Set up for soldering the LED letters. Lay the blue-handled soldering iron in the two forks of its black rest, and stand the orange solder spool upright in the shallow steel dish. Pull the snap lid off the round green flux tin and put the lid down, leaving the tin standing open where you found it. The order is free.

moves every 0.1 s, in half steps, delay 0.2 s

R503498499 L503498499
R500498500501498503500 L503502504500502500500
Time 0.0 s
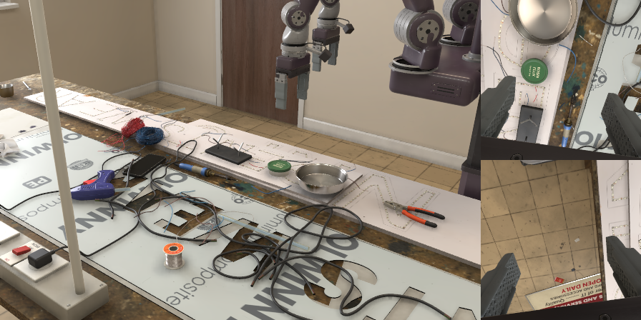C525 R570617689501600500438500421094e624515685 L533617595500600500438500421094e575504601

R496498498500496504500 L501510510500506500500
R488496493500490509500 L499522520500512500500
R477496488501486514500 L496538529500520500500
R470496484502480522500 L493552542500526500500
R465494481503478524500 L490562549499532502500
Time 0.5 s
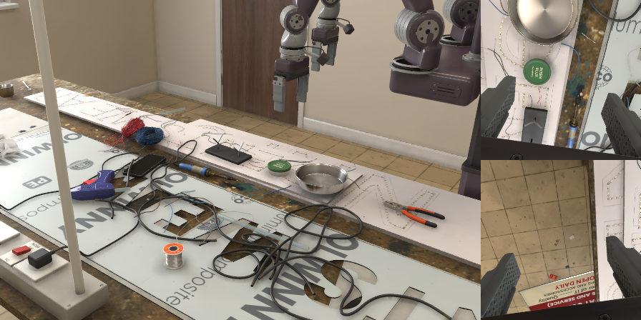C525 R567617687495600500444497417094e624515684 L533622599500600500432500427094e571507603

R463492480504476527500 L489566553501534503500
R463492480504476527500 L489566553502534501500
R461492479505476528500 L492560553502532501500
R461492479505476528500 L492550545502528501500
R461492479505476528500 L494534533501522503500
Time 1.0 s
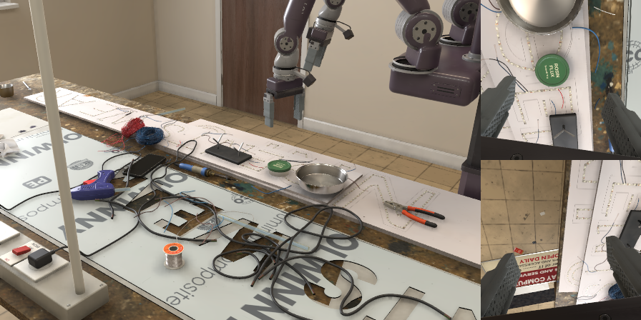C525 R556616682472596501464490407094e626515681 L529640612501600500413500450094e560519611

R461490479507476529500 L497520523501514503500
R461490479508478527500 L501508514
R459490478508478527500 L502500505500502500500
R459490478509478530500
R459490478511478531500
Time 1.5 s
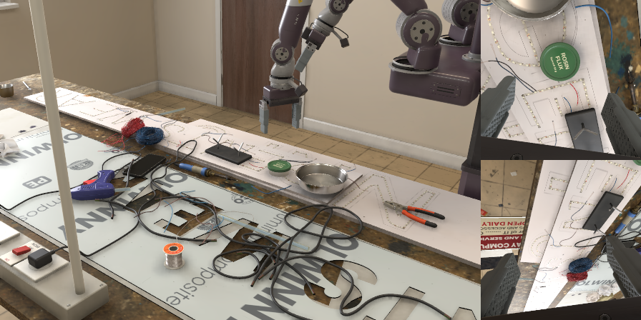C525 R545614676450586498487491401094e625517679 L528645617500600500408500460094e557524614

R464490478510480528500
R467492480509484525500
R476492485507488520500
R487496491504492514500
R494496494502494508500
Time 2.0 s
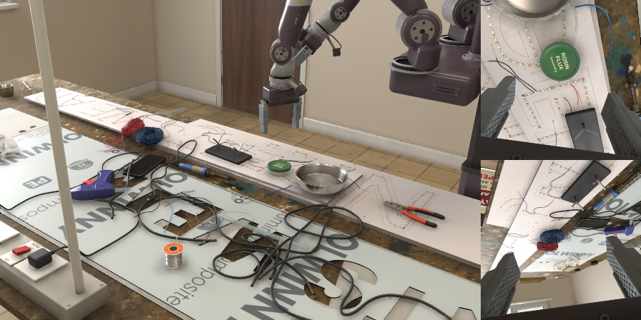C525 R535612671432573495505499400094e624520677 L528645617500600500408500460094e557524614

hold
hold
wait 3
R504496500 L504496500
R506496501
hold
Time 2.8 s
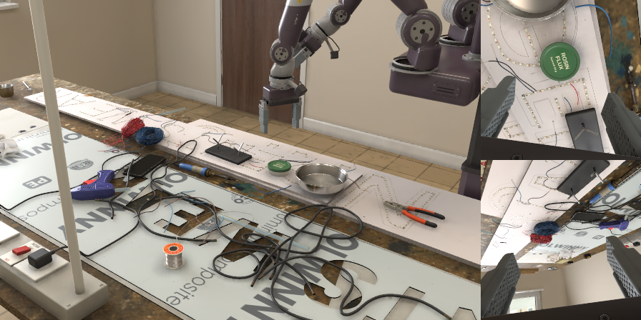C525 R534612671429571494508500400094e624521677 L528645617500600500408500460094e557524614

hold
hold
R503504499 L504504502
R503516499e498518499 L504516502e498518499
R502534501e498534499 L503534499e498536499
R504548502e496546500 L503546499e496548498
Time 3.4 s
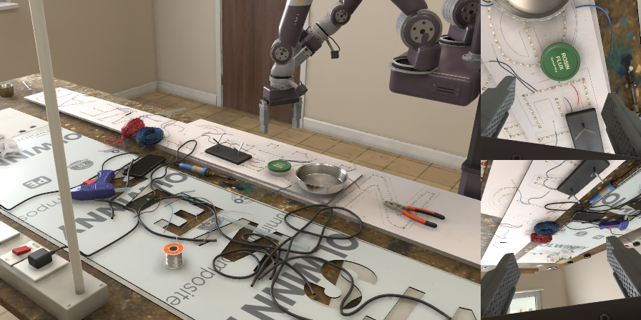C525 R534613671429571494508500400094e623522677 L528646618500600500408500460094e556525615

R504544502e496546500 L502544501e496546500
R504540500e498542499 L504540502e498540499
R503536499e498540499 L504536500e500538500
R504534500e500538500 L504534500e501538498
R503526499e503534499 L503526499e504532497
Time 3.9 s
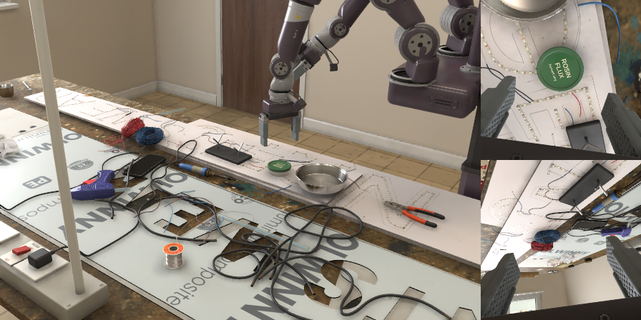C525 R534625671430571494508500400094e623534677 L528658618500600500408500460094e556537615

R502514501e504522500 L502514501e505520498
L502502501
hold
R504498500
hold
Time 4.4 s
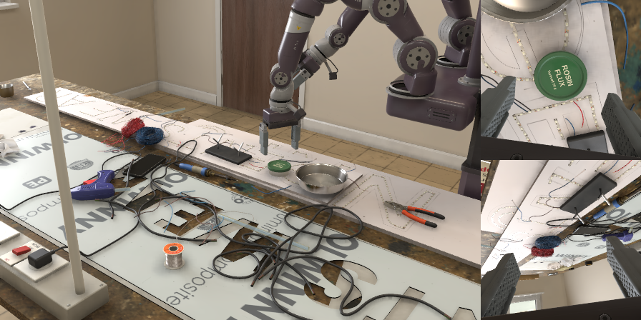C525 R534629671429571494508500400094e624538677 L528662618500600500408500460094e557541614

hold
L503506499
L502518501
L504534502502500501500
L504546502
L502548501
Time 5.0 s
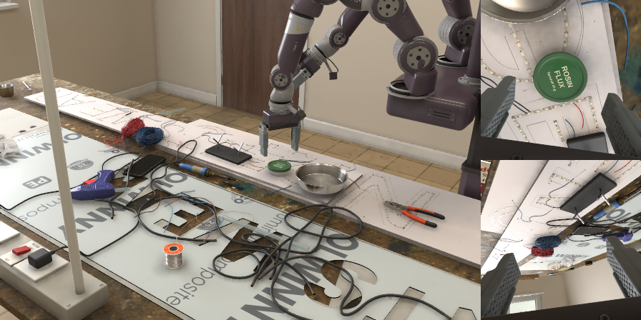C525 R534629671429571494508500400094e624538677 L528665618500600500408500460094e555544615

L502542501
L502526501499502502500
L504512502
L504504502
L503500499
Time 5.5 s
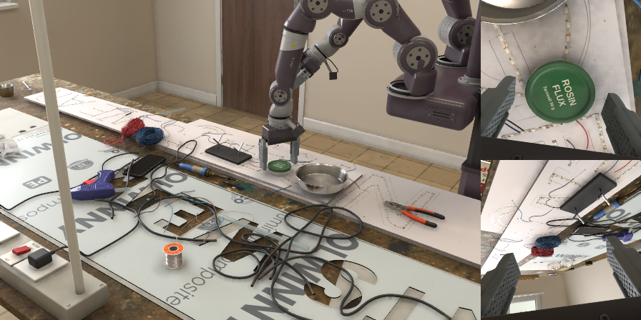C525 R534629671429571494508500400094e624538677 L528676618500600500408500461094e551552615

hold
L503498499500500500460
L502498501500500500460
L502498501500500500460
L502498501500500500490
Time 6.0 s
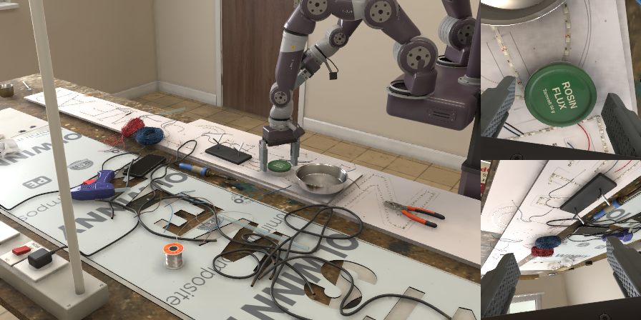C525 R534629671429571494508500400094e624538677 L528676618500600500408500461077e551553615

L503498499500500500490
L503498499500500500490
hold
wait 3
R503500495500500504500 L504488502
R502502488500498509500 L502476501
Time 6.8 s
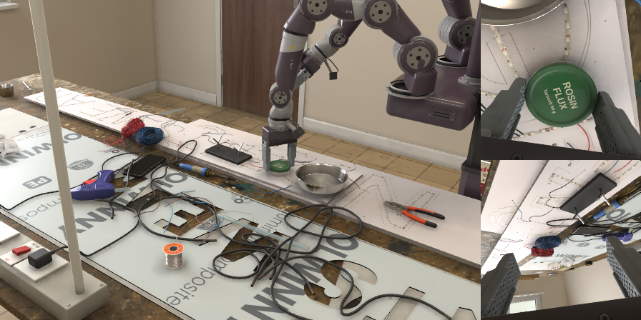C525 R534629671429571494508500400094e624538677 L528676618500600500408500461073e551553615

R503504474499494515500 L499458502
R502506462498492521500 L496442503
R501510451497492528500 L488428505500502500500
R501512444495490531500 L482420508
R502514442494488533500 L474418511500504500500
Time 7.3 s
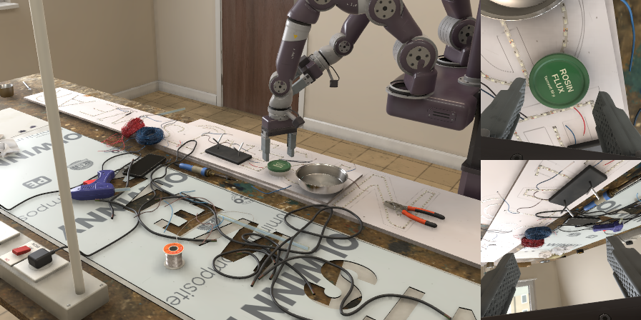C525 R534631663420559490513500401094e623542674 L527665618499600500408500462074e555543615

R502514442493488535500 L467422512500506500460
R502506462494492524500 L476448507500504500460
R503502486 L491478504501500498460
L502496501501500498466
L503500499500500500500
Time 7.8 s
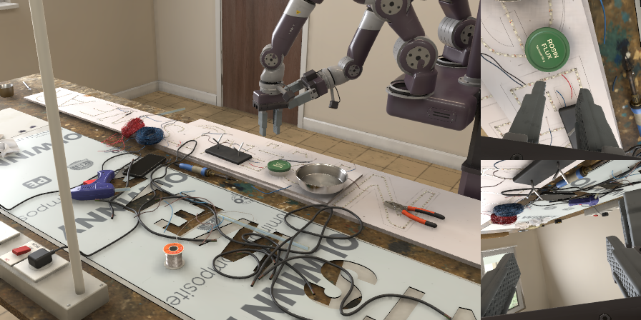C525 R533634652410540482520499402094e620551669 L520649620500600500407500464023e561534615

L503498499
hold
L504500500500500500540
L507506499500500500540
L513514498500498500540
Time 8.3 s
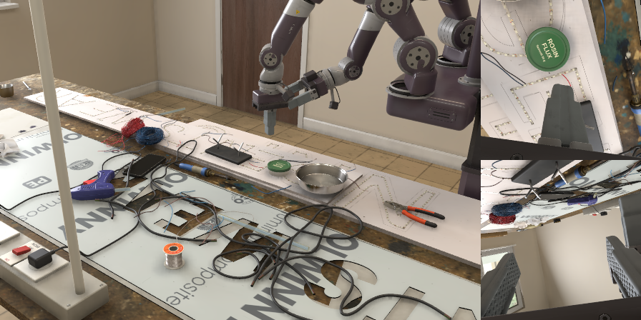C525 R533634652410540481520499402094e620551669 L521650620500600501407500464012e560535615

L519526494500498500540
L527538492500496500540
L530544491500496500514
L529542493500496500500
L521530495
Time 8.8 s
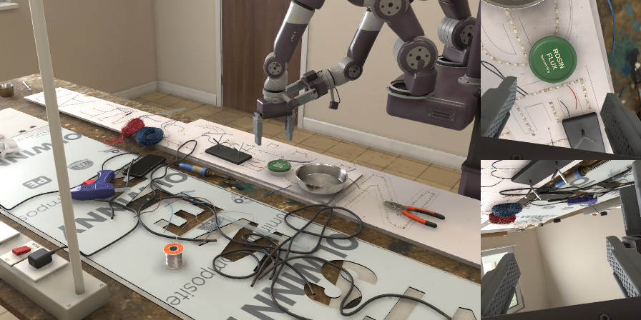C525 R533634652410540481520499402094e620551669 L525658619500600501408500462094e558539615

L515518497
hold
hold
hold
L502500501
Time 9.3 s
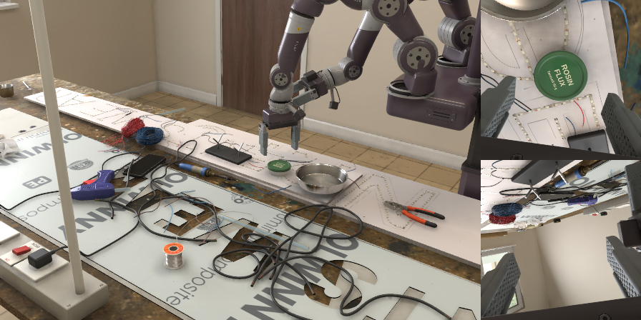C525 R533634652410540481520499402094e620551669 L528663618500600501408500461094e557541614

L502508501
L504518502
L504532502
L504544502
L504548500
L502540501499498502500
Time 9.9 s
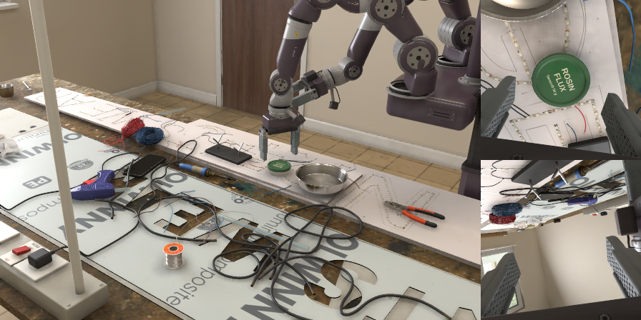C525 R533634652410540481520499402094e620551669 L528670618500600501408501461094e553547615

L502526501
L502512501
hold
L503498499
L503498499500500500460
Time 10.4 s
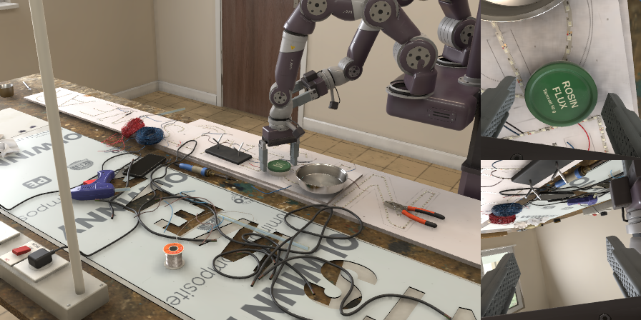C525 R533634652410540481520499402094e620551669 L528677618500600500408500460094e551553616

L503498499500500500460
L502498501500500500460
L502498501500500500490
L502498501500500500490
L502496501500500500490
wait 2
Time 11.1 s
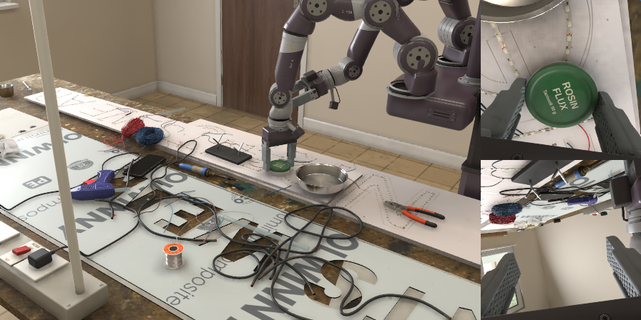C525 R533634652410540481520499402094e620551669 L528677618500600500408500460073e551553615

L504498500
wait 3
R503498495500500504500 L502486501
R502500488498498508500 L500472500
R504504475497494514500 L497452501499502502500
R506506464496492520500 L495436502
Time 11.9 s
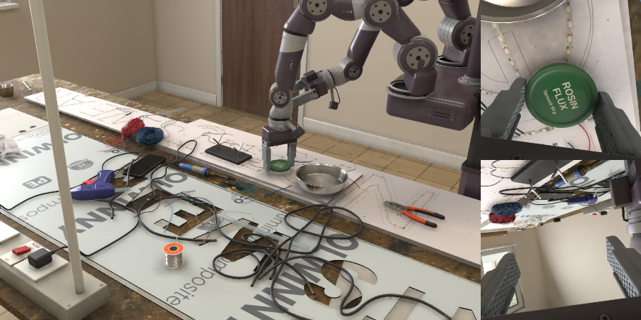C525 R533634651409538481520500402094e620553669 L528675618500600500408500460073e552551615

R504508454493492526500 L484422505500502500500
R503510447491490529500 L475414505
R499510443492488532500 L464414503
R495512443493490530500 L454418500
R487512452493492526500 L450424500501502498500
